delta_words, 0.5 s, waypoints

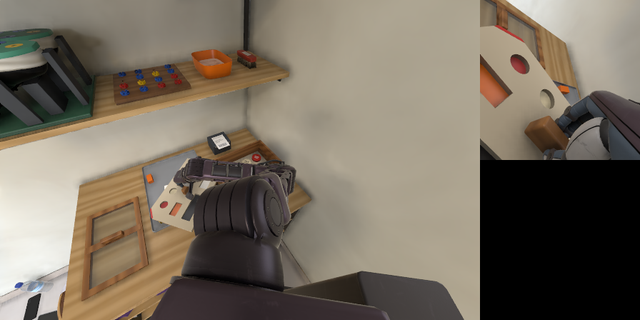R -221 579 362, 7 98 19, -96 1 29, 11, tips 13 27 104, 20 50 105, 5 50 106, -9 36 47, -18 35 42. Base. Head -83 49. Camera 754, 0 75 66, 100 0 0

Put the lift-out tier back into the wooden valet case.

R right 157 down 6 away 123 cw 26 close 11t502518494i499490496m499491496r500499501l500500500 B500500500
